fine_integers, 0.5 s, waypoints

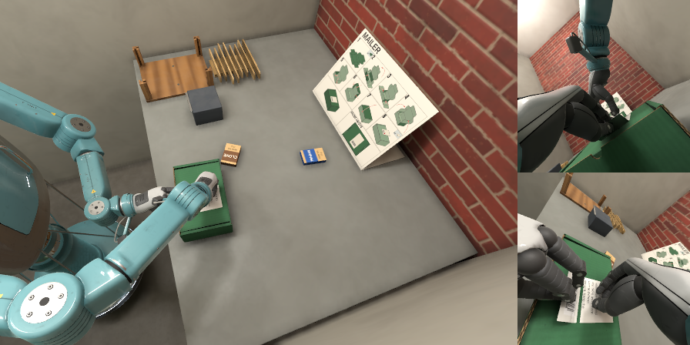R 623 -130 867, 0 -2 -100, 56 83 -1, 8, tips 15 35 125, 21 59 125, 4 58 125. L 558 -130 873, 81 -7 -58, -58 -3 -81, 0, tips 15 -41 123, 21 -51 125, 4 -52 126. Base. Camera 622 -494 1617, 20 46 -87, 94 -33 5
62342,-12995,86707,9231,29985,-228,846,1536,3488,12451,2088,5867,12484,390,5801,12489,55758,-12960,87307,-16724,16752,-9302,0,1478,-4059,12348,2105,-5056,12515,387,-5245,12564,0,0,0

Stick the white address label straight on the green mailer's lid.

62024,-13305,85383,9229,30111,-461,847,1552,3490,12458,2098,5835,12572,377,5853,12580,56382,-13019,87641,-18457,18538,-6980,0,1463,-3720,12354,2123,-5420,12512,370,-5598,12570,-3,16,-2
